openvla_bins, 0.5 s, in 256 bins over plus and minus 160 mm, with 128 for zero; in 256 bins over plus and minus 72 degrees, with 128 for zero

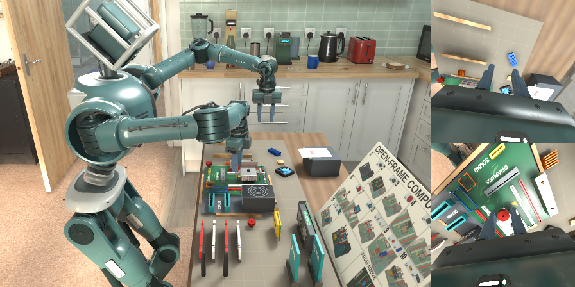R 74 77 1235, 0 90 44, 37 -40 83, 31. L 203 -101 1437, 1 90 43, 100 -1 -2, 38. Base. Camera 683, 0 -91 -42

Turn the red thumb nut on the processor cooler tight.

128 129 127 127 38 86 71 128 128 128 128 128 128 87 128 128 128
